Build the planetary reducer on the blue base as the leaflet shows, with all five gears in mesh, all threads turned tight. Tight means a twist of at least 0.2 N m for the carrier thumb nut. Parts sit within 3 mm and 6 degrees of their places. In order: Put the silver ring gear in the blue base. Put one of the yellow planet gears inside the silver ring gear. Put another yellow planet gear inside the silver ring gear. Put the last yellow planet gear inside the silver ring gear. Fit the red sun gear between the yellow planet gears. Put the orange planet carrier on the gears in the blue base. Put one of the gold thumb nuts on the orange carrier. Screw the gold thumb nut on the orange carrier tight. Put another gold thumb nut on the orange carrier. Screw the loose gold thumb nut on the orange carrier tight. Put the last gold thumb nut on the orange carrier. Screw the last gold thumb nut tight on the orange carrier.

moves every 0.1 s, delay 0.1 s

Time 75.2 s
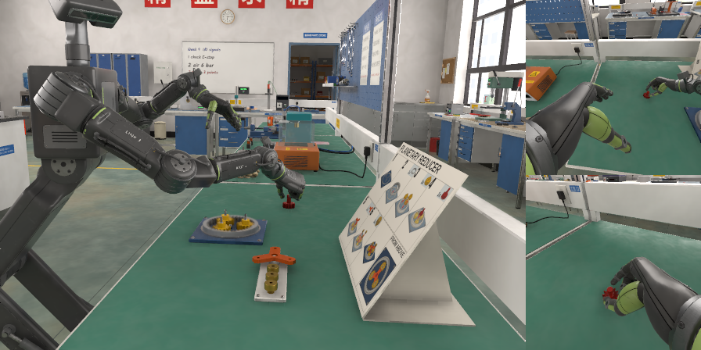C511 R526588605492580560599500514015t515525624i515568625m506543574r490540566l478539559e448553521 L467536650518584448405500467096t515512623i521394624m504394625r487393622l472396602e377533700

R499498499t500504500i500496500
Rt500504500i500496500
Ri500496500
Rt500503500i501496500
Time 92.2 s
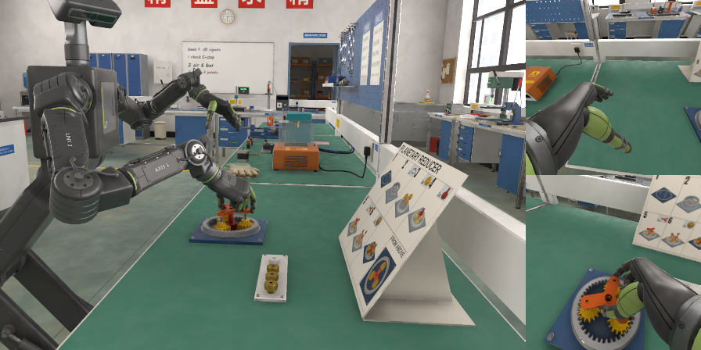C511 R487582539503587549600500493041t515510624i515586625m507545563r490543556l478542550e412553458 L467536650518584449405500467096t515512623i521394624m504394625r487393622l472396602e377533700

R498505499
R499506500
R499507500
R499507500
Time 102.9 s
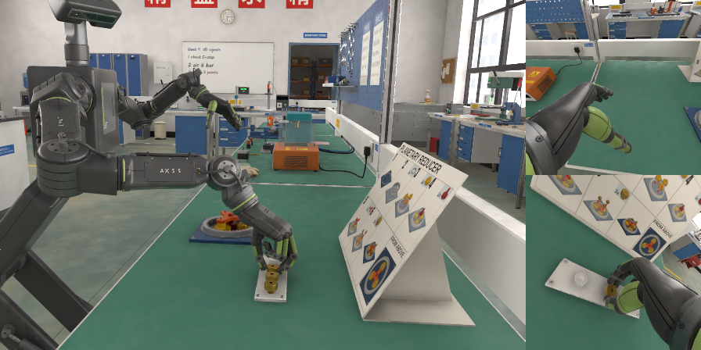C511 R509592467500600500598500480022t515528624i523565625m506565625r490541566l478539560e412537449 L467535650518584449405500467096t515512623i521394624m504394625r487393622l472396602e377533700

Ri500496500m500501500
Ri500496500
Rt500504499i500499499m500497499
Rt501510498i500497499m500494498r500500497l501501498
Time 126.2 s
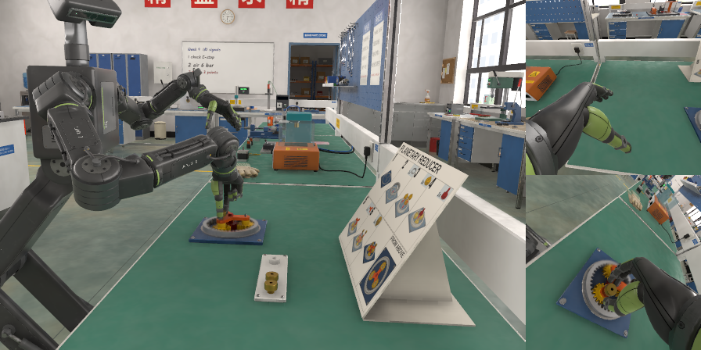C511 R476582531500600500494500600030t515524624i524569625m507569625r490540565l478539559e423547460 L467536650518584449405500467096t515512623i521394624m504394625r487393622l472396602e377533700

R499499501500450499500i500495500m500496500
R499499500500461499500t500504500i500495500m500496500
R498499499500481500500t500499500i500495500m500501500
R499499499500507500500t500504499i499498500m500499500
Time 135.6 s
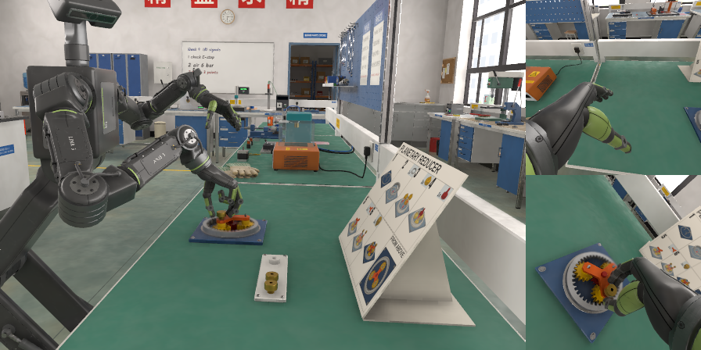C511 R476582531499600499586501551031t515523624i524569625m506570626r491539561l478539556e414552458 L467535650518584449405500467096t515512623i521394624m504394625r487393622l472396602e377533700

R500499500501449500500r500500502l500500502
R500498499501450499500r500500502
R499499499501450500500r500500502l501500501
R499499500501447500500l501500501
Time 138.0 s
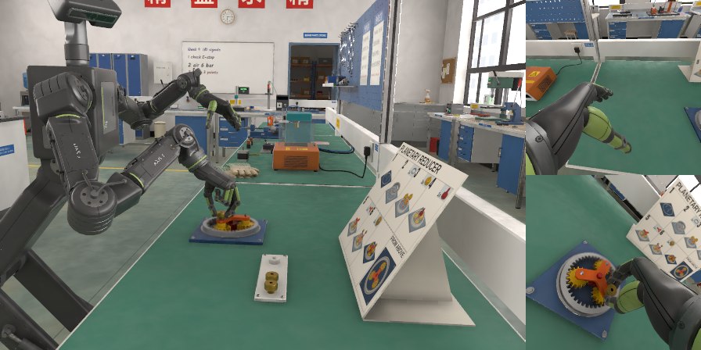C511 R476582532500600501600500495019t516529625i523563625m506563625r490541557l478540552e415562469 L467536650518584448405500467096t515512623i521394624m504394625r487393622l472396602e377533700

Rt500496500i500505500m500505500
Rt501496500i500506500m500506500r500500502l500500502
R499499499500500500500i500503500m500504500r500498503l501499504
Rt500499500r500498503
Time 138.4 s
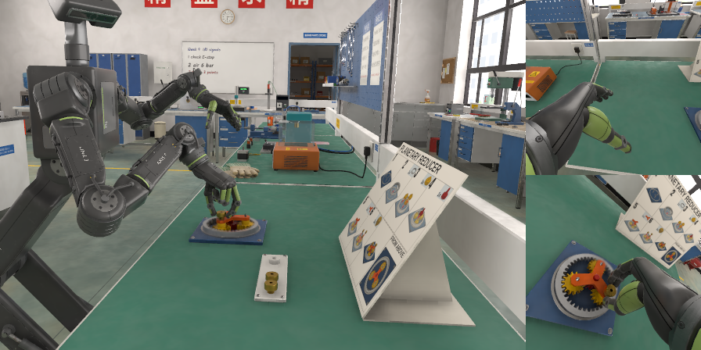C511 R476582531500600500598500481029t515524625i524569625m506569626r490541560l478540554e418566475 L467536650518584448405500467096t515512623i521394624m504394625r487393622l472396602e377533700

R499500500500491500500r500499503l501499504
R499500500500479500500l500500502
R499499499500464500500r500500502l500500502
R499499499500450500500r500500502
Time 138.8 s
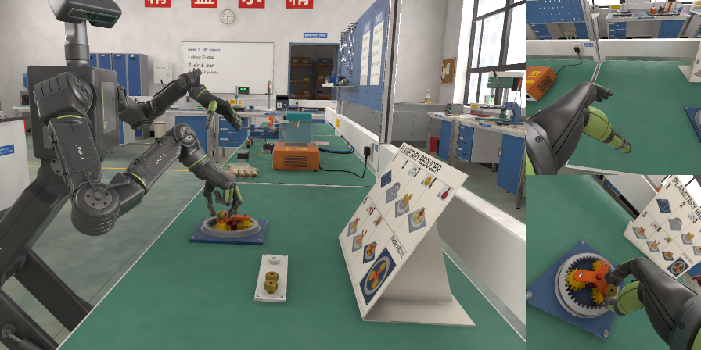C511 R476582532500600500600500503030t515524625i524569625m506570625r490539563l479539558e416564471 L467536650518584448405500467096t515512623i521394624m504394625r487393622l472396602e377533700

R499499499500446500500
R499498499501448499500r500501501
R499499500501450500500r500501501e506473484
R500499500501451500500
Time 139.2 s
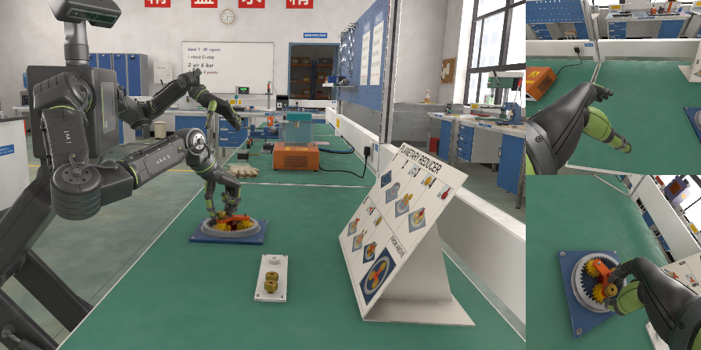C511 R476582531500600499569501572030t515524625i524569625m506570625r490540565l479539559e414551457 L467535650518584449405500467096t515512623i521394624m504394625r487393622l472396602e377533700

R500499499501451500500
R500499500501448500500
R499499500500444500500t500506500i500496500m500495500
R499499500500441499500
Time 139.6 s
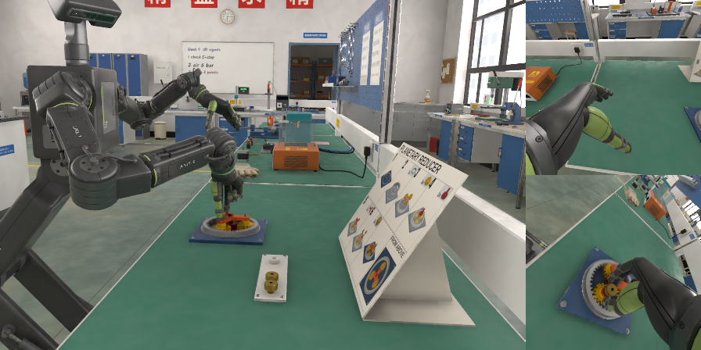C511 R476582531499600500500500600030t515524625i523569625m506570625r490540566l479539559e422546459 L467536650518584449405500467096t515512623i521394624m504394625r487393622l472396602e377533700

R499499500501442499500t500506500i500495500m500494500
R499499500500451500500t500505500i500495500m500494500
R498499500499466500500t499500500i500495500m500499500e524490519
R498499499499492500500t499505499i500499500m500498499
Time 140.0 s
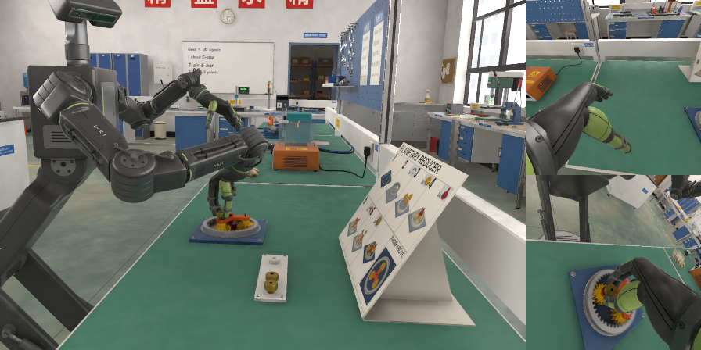C511 R476582532500600501430499571020t516528625i524564626m506563626r490540566l479539559e437546472 L468536650518584449405500467096t515512623i521394624m504394625r487393622l472396602e377533700

R499499499500517500500t500513496i499497499m500496498r500500499l500500499
R499499499500538500500t501521493i499493497m500492496r500500497l501500497
R499499499500552500500t502517495i499494498m500493497
R499499499500558500500t503518495i499493498m499492497r500500497
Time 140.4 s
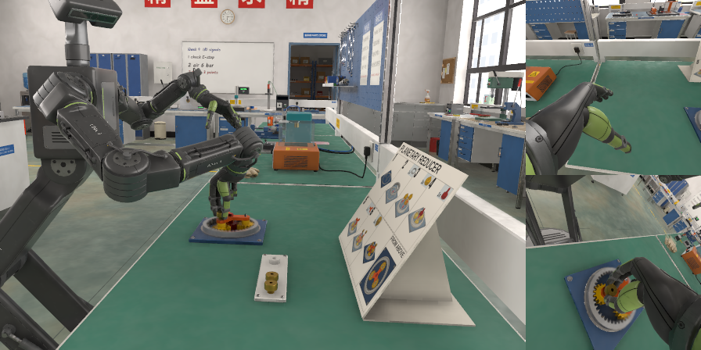C511 R476582531500600500457500590018t514530625i524563625m507564625r490540564l479539558e434544468 L468536650518584448405500467096t515512623i521394624m504394625r487393622l472396602e377533700

R499498500501559500500t503519494i499492497m499490496r500500497l500500498
R499498500501556499500t504521493i498491497m499489496l500500498e466501479
R499498501501553499500r500500497l500500498e471517494
R500498500500552500500r500500497l500501498e479524503
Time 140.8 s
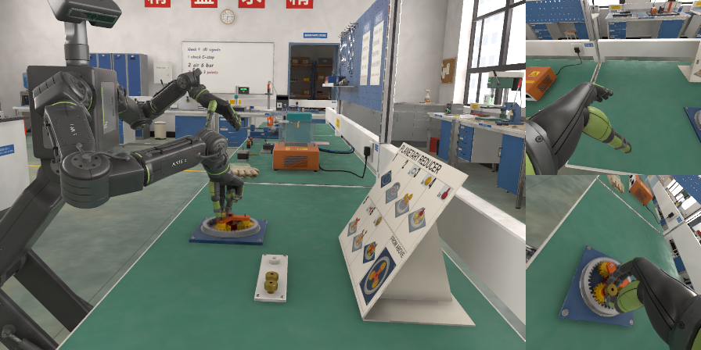C511 R476582531499600500548500588018t515530624i524563625m506563625r491540560l479539555e416547456 L467535650518584449405500467096t515512623i521394624m504394625r487393622l472396602e377533700

R500498500500552500500m500490496l500501498
R500498500500553499500
R500498500500555499500t503520493i499490497r499501498l500501498
R500498500500554500500t502512497i499494499m500494498r500501499l500500499
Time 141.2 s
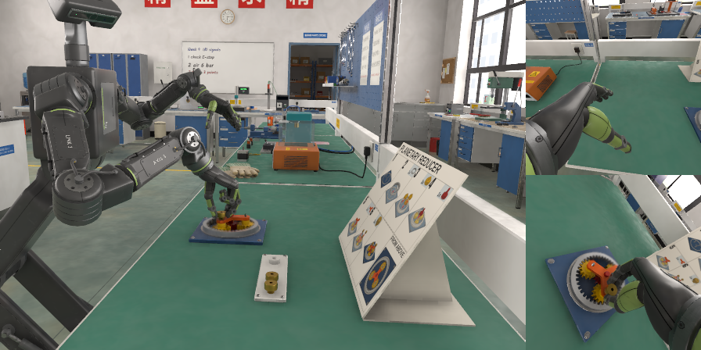C511 R476582531499600500593501538018t516530624i523563625m506563625r491540558l479540553e413554459 L467535650518584449405500467096t515512623i521394624m504394625r487393622l472396602e377533700

R501498499500544500500t500502500i500499500m500499500r500500501l500500501
R501498499499525499500t500498500i500502500m500502500
R500498499499499499500t500497500i500504500m500504500
R499499499499474500500t500496500i500506500m500506500r500500501l500499501
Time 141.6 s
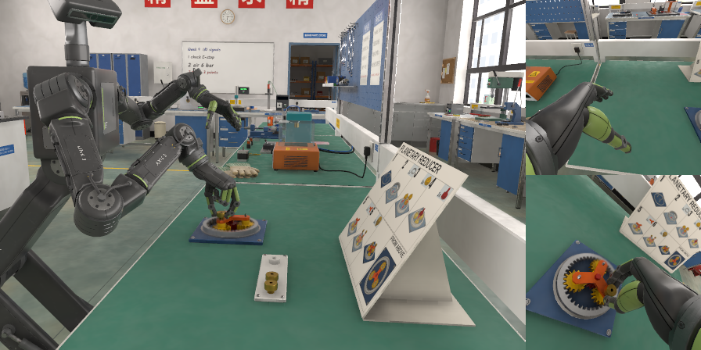C511 R476582532500600501599500488022t515527625i524564625m506564626r490540559l478541553e417565472 L467536650518584448405500467096t515512623i521394624m504394625r487393622l472396602e377533700

R499500499499455501500t500497499i500504500r500500503l501498503
R499500499500446500500r500500504l501499504
R499499499501446500500r500499503
R499498500501448500500r500500502l500500503
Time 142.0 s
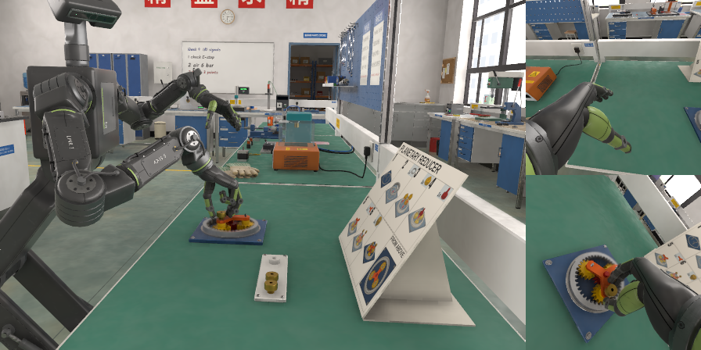C511 R476582531499600499585501552030t515524624i524569625m506570626r491540562l479539557e414555460 L467535650518584449405500467096t515512623i521394624m504394625r487393622l472396602e377533700

R500498500501449499500t500501500r500500502
R500499499501450499500l500500502
R500499499501448500500r500500502
R499499500500445500500i500499500m500498499
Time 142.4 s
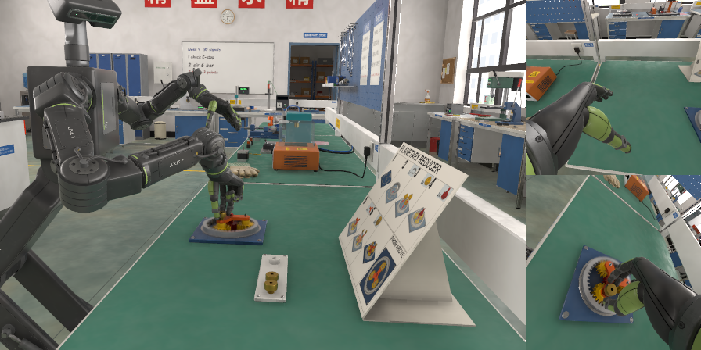C511 R476582531500600499526501597030t515524624i524569625m506570626r491540564l479539559e418547456 L467536650518584449405500467096t515512623i521394624m504394625r487393622l472396602e377533700

R499499501500442500500t500504500i500495500m500494499
R498499501500441500500
R498499500500448500500t500504500i500495500
R499499500500461500500t500501500i500495500m500496500e526490522
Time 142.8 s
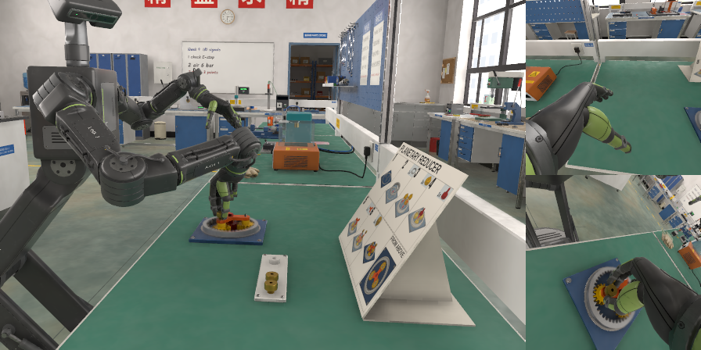C511 R476582532500600500444500583022t515527624i524565625m506565625r491540565l479539560e433547468 L468536650518584449405500467096t515512623i521394624m504394625r487393622l472396602e377533700

R499499500500483500500t500499500i500495500m501501500
R499499499500509500500t500501500i500499500m500501501e496494491
R499500498500533500500t500509498i499496498m500498499r499501499l500500499
R499500498500549500500t501517495i498494497m500493497r500500497l500500497e467506471
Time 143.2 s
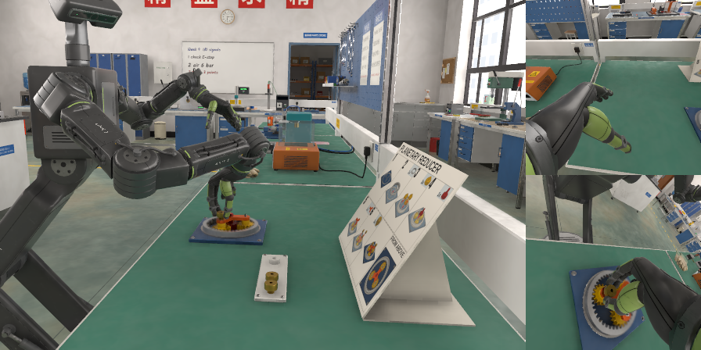C511 R476582532499600500436499577022t515526624i524562626m506565625r491540565l479539560e438544472 L467536650518584448405500467096t515512623i521394624m504394625r487393622l472396602e377533700

R499499499500557500500t502516496i499493498l501500497
R500499499500559500500t503512497i499494498m500495498r500500497
R500498500500557499500t503513497i499493498m500494498r500500497l501501498e466498475
R499498501500553499500t503515496i498491497m499492497l500500498e470513490
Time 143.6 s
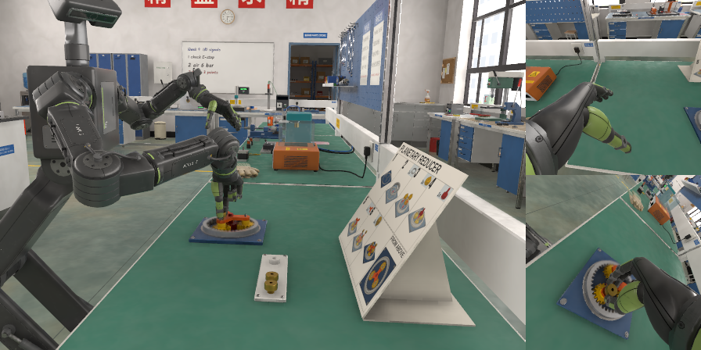C511 R476582531499600500514501599019t514530624i524563625m506564625r490540562l479539557e423544459 L467535650518584449405500467096t515512623i521394624m504394625r487393622l472396602e377533700

R500498500501551499500t503518495i498490497m499491497r500500497l500500498e475523501
R500499499501551500500l500500498
R500499499500552500500t504519494i498489497m500491497r500501497l500501498
R500499500500555500500t503519494l500501498e503531528
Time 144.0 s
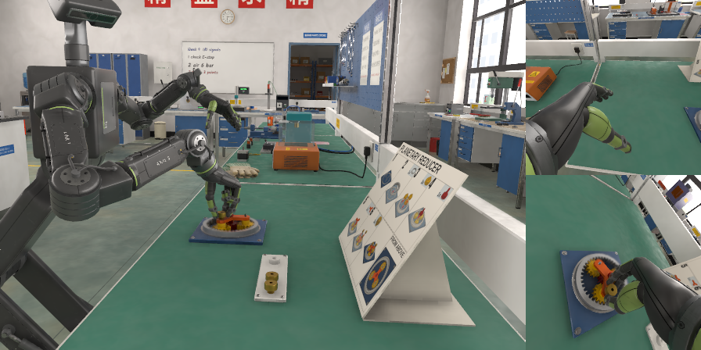C511 R476582531499600500579500561018t515530624i524563625m506563625r491540559l479540554e413551457 L467535650518584449405500467096t515512623i521394624m504394625r487393622l472396602e377533700

R501499499500556500500t502514496i498491497m500493497
R501498499500547500500t500505499i499497499m500498499r500500501l500499500
R500498499500535500500t500499500i500502500m500501500l500499501
R500499499499519500500t500498500i500504500m500504500r500499501
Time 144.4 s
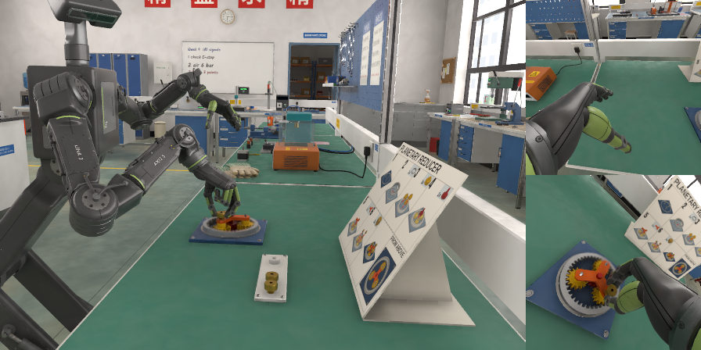C511 R476582532500600501600500492019t514528624i524562626m506564625r491540558l478540553e416564471 L467536650518584448405500467096t515512623i521394624m504394625r487393622l472396602e377533700

Rt501496500i500505500m500505500
Ri500504500
R499499499
R499499499500498500500i500502500r500500502l501500502
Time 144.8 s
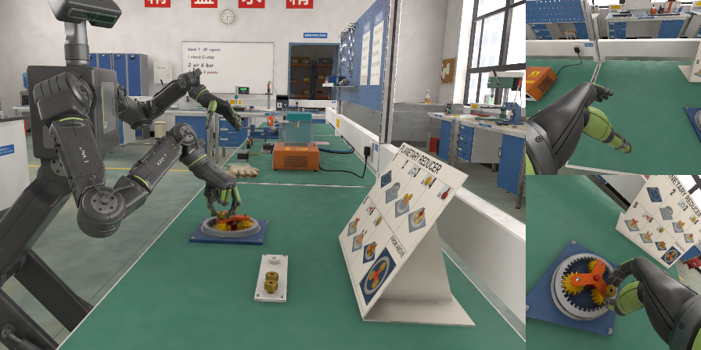C511 R476582531500600500598500481028t515525624i524567626m506568625r491540559l478539553e418567476 L467536650518584449405500467096t515512623i521394624m504394625r487393622l472396602e377533700

R499499500500488500500l501499503
R499500500500475500500r499501505l500500505
R499500499500460500500
R499499499500449500500r500500502
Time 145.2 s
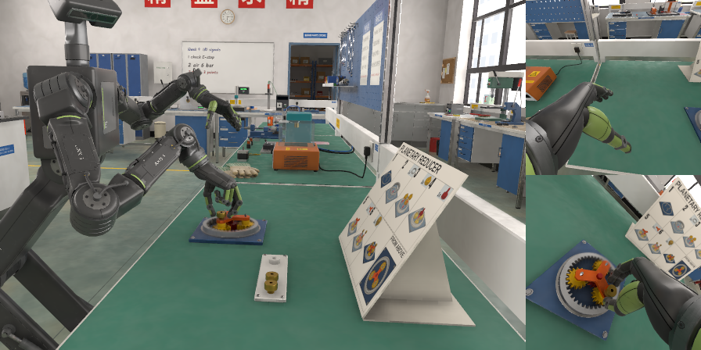C511 R476582532499600500600501507030t515524624i524569626m506569625r490540562l479539557e416564471 L467536650518584448405500467096t515512623i521394624m504394625r487393622l472396602e377533700

R499499499501446500500r500500502l501500502
R499498499501447500500r500500502l501500501e501466474
R499498499501449500500
R500498499501450500500r500500501
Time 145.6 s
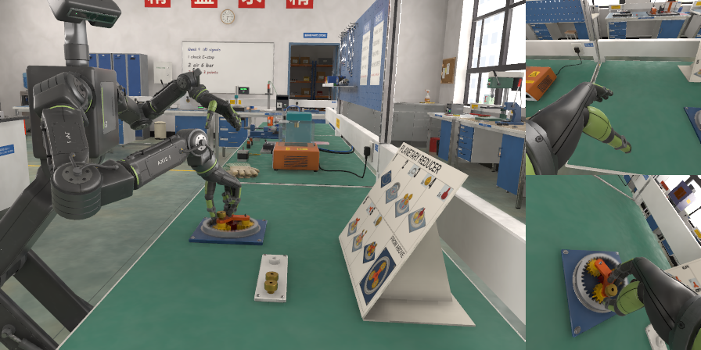C511 R476582531499600499565501576030t515524624i524569626m506569625r490540565l479539559e414550457 L467535650518584449405500467096t515512623i521394624m504394625r487393622l472396602e377533700

R500499500501449500500
R500499500501446500500
R499499500501444499500t500505500i500494500m500495500
R499499500501443499500
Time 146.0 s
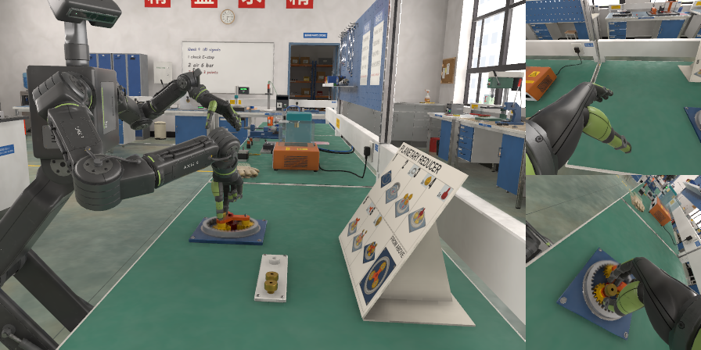C511 R476582531499600500492500600029t515524624i524569626m506569625r490540566l479539559e423547460 L467536650518584449405500467096t515512623i521394624m504394625r487393622l472396602e377533700

R499499500500449500500t500505500i500494500m500495500
R499499500500461500500t500505500i500494500m500495500
Rt500499500i499499500m500498500e513491507
R499499499500506500500t500508498i499496499m500498499
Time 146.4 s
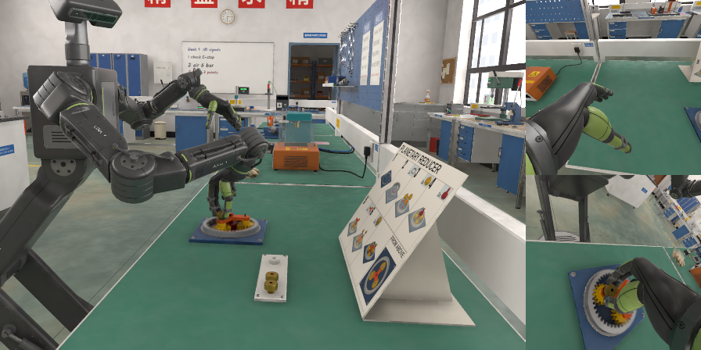C511 R476582532499600501432499573020t516528625i524563626m506563626r490540566l479539559e436546472 L468536650518584449405500467096t515512623i521394624m504394625r487393622l472396602e377533700

R499499499499529500500t500516495i498493497m500495497r500500497l500500497
R499499499500546500500t501522493i498490496m500492496
R500499499500555500500m500491496r500500497
R500498499500555499500i498490497r500500497l501501498
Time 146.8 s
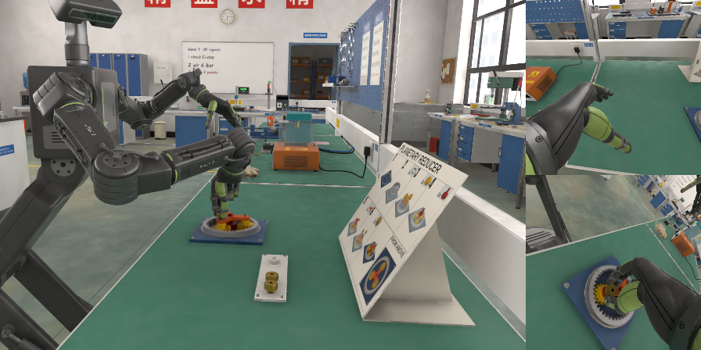C511 R476582531499600500475500597018t514530624i524562625m506563625r490540563l479539557e431545465 L467535650518584449405500467096t515512623i521394624m504394625r487393622l472396602e377533700

R500498500500553499500m500490496l501501498
R500498500501551500500i498489497r500500497l501501498
R500498499501549500500t504520494r500500497l500500498
R500499499500548500500
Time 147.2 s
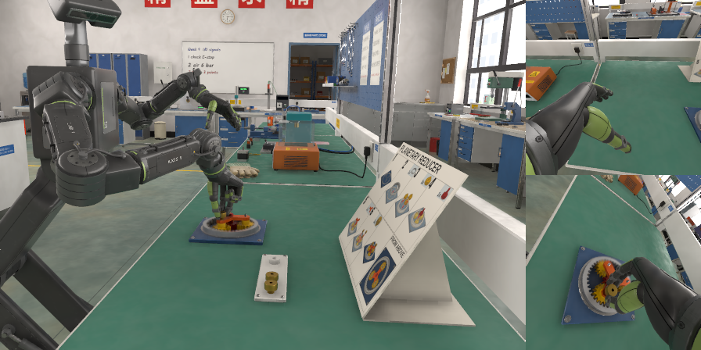C511 R476582532499600500550501586018t512530624i524562626m507564625r490540560l479540555e418543454 L467535650518584449405500467096t515512623i521394624m504394625r487393622l472396602e377533700

R500499499500548500500t507520494m499489496r500501498l500500498
R501499499500551500500
R501499498500554500500t511520494m498487495r500501498l500501498
R501498498500550499500
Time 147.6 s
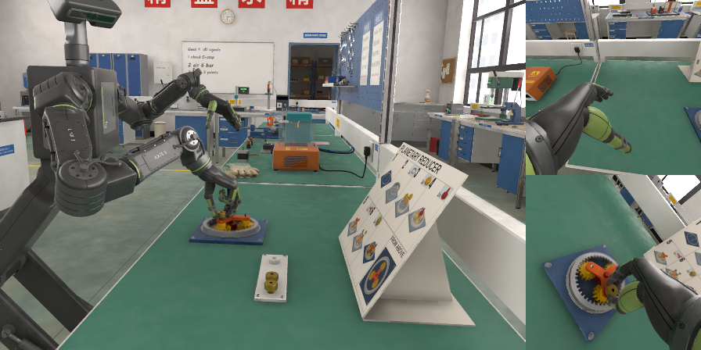C511 R476582532499600501598501521017t510530624i524560625m507565626r490541557l479541552e417553460 L467536650518584449405500467096t515512623i521394624m504394625r487393622l472396602e377533700

R501498497499540499500
R500499498500525500500t512520493m500489495r499502499l500501499
R500499498
R500499497499503500500
